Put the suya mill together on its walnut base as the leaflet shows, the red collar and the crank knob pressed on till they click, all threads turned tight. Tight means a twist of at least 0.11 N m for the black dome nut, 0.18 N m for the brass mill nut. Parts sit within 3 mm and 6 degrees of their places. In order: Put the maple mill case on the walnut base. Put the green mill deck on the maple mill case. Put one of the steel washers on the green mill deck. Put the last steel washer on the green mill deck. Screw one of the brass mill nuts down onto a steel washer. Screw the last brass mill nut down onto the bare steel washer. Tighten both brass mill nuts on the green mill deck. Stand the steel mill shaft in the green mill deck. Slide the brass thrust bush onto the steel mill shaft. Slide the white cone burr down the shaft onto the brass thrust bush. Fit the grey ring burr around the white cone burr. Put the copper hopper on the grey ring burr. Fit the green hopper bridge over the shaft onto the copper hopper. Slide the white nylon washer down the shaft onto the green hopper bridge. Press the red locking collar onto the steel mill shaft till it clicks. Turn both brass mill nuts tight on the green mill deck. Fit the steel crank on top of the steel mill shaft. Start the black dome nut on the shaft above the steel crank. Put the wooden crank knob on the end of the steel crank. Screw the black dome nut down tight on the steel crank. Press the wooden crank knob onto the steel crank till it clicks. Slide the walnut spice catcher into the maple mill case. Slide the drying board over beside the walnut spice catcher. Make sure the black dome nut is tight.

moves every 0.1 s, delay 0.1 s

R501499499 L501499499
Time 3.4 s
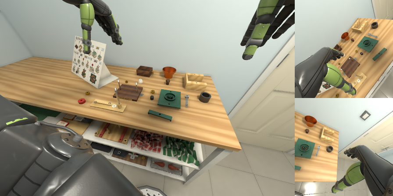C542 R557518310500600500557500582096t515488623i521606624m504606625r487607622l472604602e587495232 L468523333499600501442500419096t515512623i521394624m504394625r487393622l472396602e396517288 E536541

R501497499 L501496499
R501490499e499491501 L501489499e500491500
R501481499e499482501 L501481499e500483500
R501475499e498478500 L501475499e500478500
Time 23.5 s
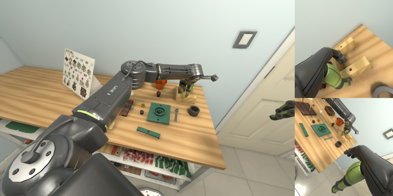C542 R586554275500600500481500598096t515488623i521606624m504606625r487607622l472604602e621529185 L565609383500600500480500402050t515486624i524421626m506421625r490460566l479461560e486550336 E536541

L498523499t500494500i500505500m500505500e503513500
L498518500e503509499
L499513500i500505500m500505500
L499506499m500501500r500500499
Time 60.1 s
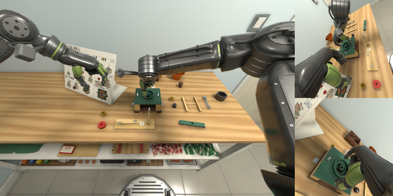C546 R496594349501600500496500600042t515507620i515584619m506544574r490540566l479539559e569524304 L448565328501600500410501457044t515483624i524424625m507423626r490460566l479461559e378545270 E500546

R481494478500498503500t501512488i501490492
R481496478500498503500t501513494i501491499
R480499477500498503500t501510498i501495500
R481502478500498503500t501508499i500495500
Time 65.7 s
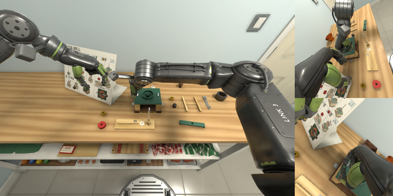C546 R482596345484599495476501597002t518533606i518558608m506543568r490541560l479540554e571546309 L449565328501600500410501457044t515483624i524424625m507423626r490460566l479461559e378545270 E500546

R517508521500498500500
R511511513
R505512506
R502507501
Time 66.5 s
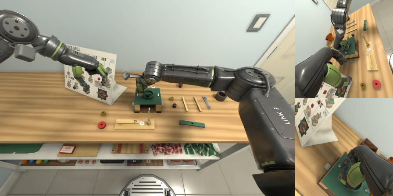C546 R488602354484599495474501597002t518533606i518558608m506543568r490541560l479540554e576550308 L448565328501600500410501457044t515483624i524424625m507423626r490460566l479461559e378545270 E500546

R498499500
R496500500
R495500500
R496499500
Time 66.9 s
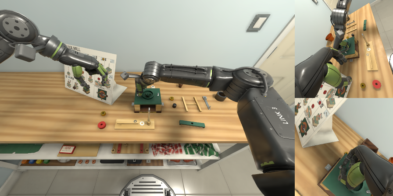C546 R486602354484599495474501597002t518533606i518558608m506543568r490541560l479540554e575550308 L448565328501600500410501457044t515483624i524424625m507423626r490460566l479461559e378545270 E500546

R498501499
R500503499
R501504499
R501504499
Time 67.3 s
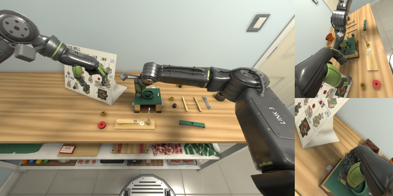C546 R485603354484599495474501597002t518533606i518558608m506543568r490541560l479540554e574551309 L449565328501600500410501457044t515483624i524424625m507423626r490460566l479461559e378545270 E500546

R501505499
R501505499
R501505499
R501504499
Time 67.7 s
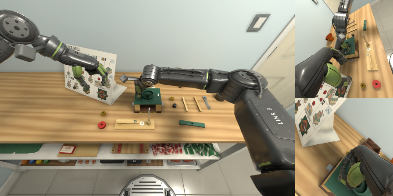C546 R485606354484599495474501597002t518533606i518558608m506543568r490541560l479540554e573552309 L449565328501600500410501457044t515483624i524424625m507423626r490460566l479461559e378545270 E500546

R501504499
R501504499
R501503499
R501499499
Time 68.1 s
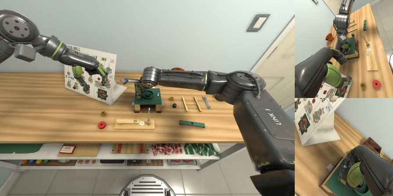C546 R485608355484599495474501597002t518533606i518558608m506543568r490541560l479540554e573554309 L449565328501600500410501457044t515483624i524424625m507423626r490460566l479461559e378545270 E500546

hold
hold
hold
R501499498
hold
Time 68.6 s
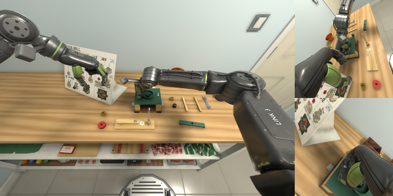C546 R485608354484599495474501597002t518533606i518558608m506543568r490541560l479540554e573554309 L448565328501600500410501457044t515483624i524424625m507423626r490460566l479461559e378545270 E500546

Rt499501500i500498499
Rt500501500i500499500
Rt500499500i500501500
Rt500496501i499504500
Rt500494501i499507500
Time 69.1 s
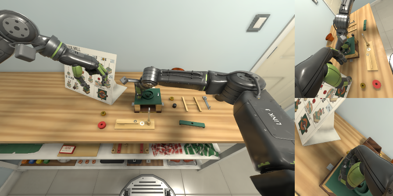C546 R485608354484599495474501597002t518533606i518558608m506543568r490541560l479540554e573554309 L449565328501600500410501457044t515483624i524424625m507423626r490460566l479461559e378545270 E500546

Rt500494501i499508500m500500502r500500502l500500502
Ri499506500m500499503r500499503l500500503
Rt499497500m500500505
Ri500500499r500500502l500500502
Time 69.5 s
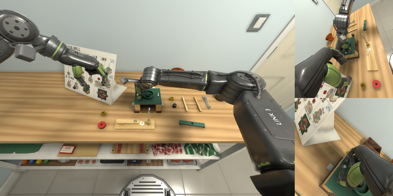C546 R485608354484599495474501597012t518527607i517566608m506543570r490541562l479540556e573554309 L449565328501600500410501457044t515483624i524424625m507423626r490460566l479461559e378545270 E500546

Rt500502499i501498499r500500503l500499502
Rt500504499i500497499m500500499r500501500l500499500
Rt500504499i500497499m500500497r500500497l501500498
Rt500503499m500500497
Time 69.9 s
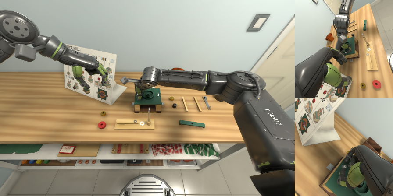C546 R485608354484599495474501597011t517528606i518565607m506543573r490540565l478539558e573554309 L449565328501600500410501457044t515483624i524424625m507423626r490460566l479461559e378545270 E500546

R501495499500499499500i500499500m500500498
R500480499t499496503i499504503m500499500r500500501
R500466497499497498500t498486507i498513507m500500502r500500502l500500502
R501464487498493494500t498483507i497518507m500501504l500499502
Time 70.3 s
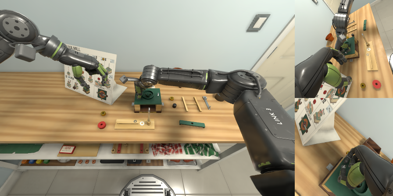C546 R485604354485599495473501596009t517530606i518564607m506543570r491540562l479540556e573552309 L449565328501600500410501457044t515483624i524424625m507423626r490460566l479461559e378545270 E500546

R502468476497489490500t497485505i498514504r500500502l500500502
R503473465497487488500i499507502r500500502l500500502e497474497
R503480459498486487500t499496501m500500501e496476497
R504492458498486487500e495484498
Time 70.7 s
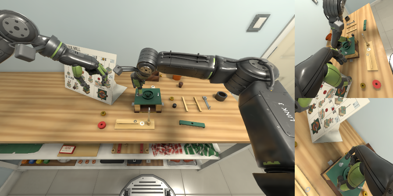C546 R486591345499599490460509591037t514512614i515582615m506544574r491540565l479539559e572541308 L448565328501600500410501457044t515483624i524424625m507423626r490460566l479461559e378545270 E500546

R504503458498486487500t501500500e493490499
R504514460499486487500
R503522462499486487500
R502525467500488488500
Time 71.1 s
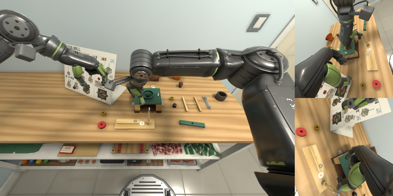C546 R489591327521597491444520580038t515511614i515583615m506544574r491540566l479539560e569536308 L449565328501600500410501457044t515483624i524424625m507423626r490460566l479461559e378545270 E500546

R502525474501490490500
R502527484501492493500
R501529492500495496500
R501525496500498498500e494511503
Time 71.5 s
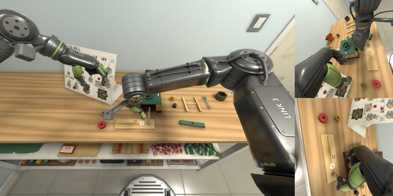C546 R490603316537593496436529571038t515511614i515583615m506544574r491540566l479539560e564539309 L449565328501600500410501457044t515483624i524424625m507423626r490460566l479461559e378545270 E500546

R501518497e497508502
R501508497e499505501
Re499501500
hold
